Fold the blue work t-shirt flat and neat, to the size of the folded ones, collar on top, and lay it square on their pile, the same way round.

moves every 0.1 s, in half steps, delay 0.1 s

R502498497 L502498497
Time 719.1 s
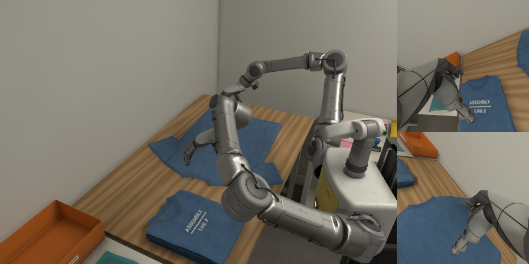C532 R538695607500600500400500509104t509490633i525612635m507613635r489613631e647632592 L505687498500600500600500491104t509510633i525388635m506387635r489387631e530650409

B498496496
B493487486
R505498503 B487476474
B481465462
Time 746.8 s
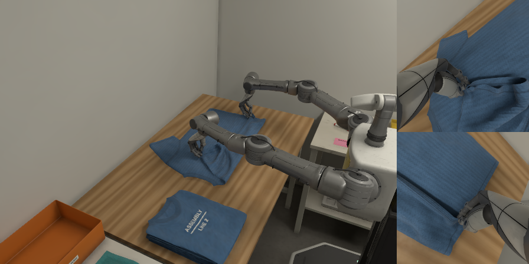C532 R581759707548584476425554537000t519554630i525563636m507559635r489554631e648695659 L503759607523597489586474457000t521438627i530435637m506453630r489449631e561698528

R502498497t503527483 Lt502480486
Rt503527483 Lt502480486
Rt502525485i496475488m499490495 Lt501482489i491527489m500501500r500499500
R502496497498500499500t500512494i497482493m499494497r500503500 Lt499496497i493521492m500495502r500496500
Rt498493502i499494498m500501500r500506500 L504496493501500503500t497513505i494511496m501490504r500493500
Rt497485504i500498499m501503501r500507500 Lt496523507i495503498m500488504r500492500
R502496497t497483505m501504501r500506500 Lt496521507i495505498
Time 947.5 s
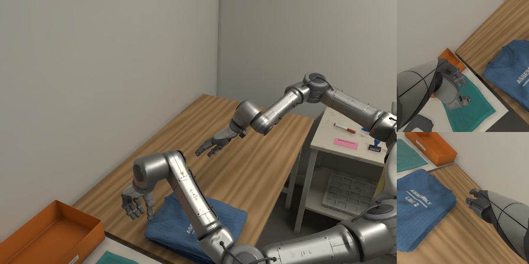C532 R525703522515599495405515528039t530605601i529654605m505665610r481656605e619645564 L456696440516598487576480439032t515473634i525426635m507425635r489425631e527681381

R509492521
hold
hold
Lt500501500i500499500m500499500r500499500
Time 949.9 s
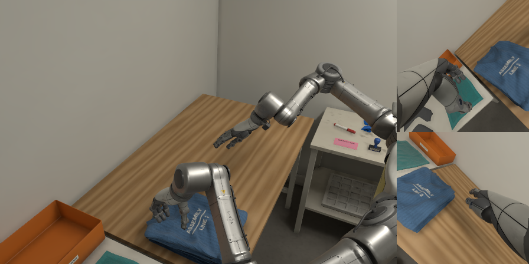C532 R544695522511599497405511528039t530605601i529654605m505665610r481656605e633638573 L481692430509599492578488438061t512488634i525410635m507410635r488410631e536687357

R523492497 L529492489502500501500t499504500i500496500m500496500r500496500
R522492498502500501500 L530492492502500501500t500501500i500499500m500499500r500499500
R519490499 L528492491502500501500t499504500i500496500m500496500r500496500
R520490497 L526494490t500501500i500499500m500499500r500499500
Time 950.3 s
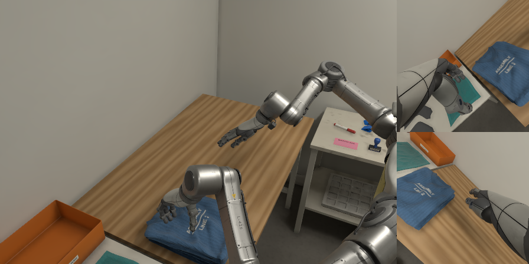C532 R548693522510599498405510528039t530605601i529654605m505665610r481656605e636637575 L487690427508599493578490438067t512491634i525407635m507407635r488407631e539687352

R518492496499500502500 L523494492502500501500t499505500i500496500m500496500r500496500
R515494497 L522494494t500502500i500499500m500499500r500499500
R514496499 L519494495t499504500i500496500m500496500r500495500
R512494500 L517494494500500500500t499506500i500493500m500493500r500493500
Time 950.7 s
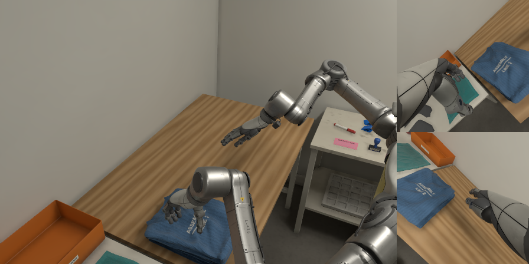C532 R551692521509600498405509528039t530605601i529654605m505665610r481656605e638636576 L491690426507600494578491438074t511494634i525404635m507404635r488404631e541688349

Lt499509500i499490500m500490500r500490500
R504498500 Lt498511499i499490500m500489500r500490500
Lt498510499m499490500r500491500
Li500496500r500494500
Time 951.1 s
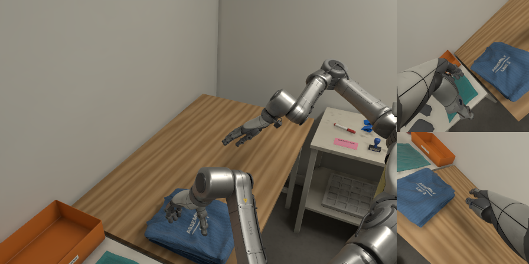C532 R552691521509600498405509528039t530605601i529654605m505665610r481656605e639636576 L493689425507600495578491438098t509506634i525392635m507392636r488392632e542687347

R504498500 Li500496500m500497500
hold
hold
hold
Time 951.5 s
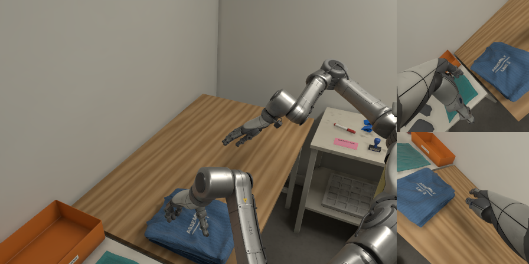C532 R552691521509600498405510528039t530605601i529654605m505665610r481656605e639636576 L493689425507600495578491438104t509510633i525388635m507388636r488387632e542687348

hold
hold
hold
hold
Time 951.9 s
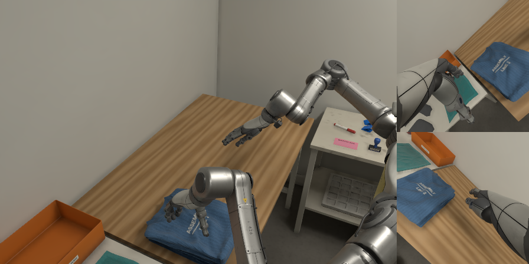C532 R552691521509600498405510528039t530605601i529654605m505665610r481656605e639636576 L493689425507600494578491438104t509510633i524389635m507388636r488387632e542687348

hold
hold
hold
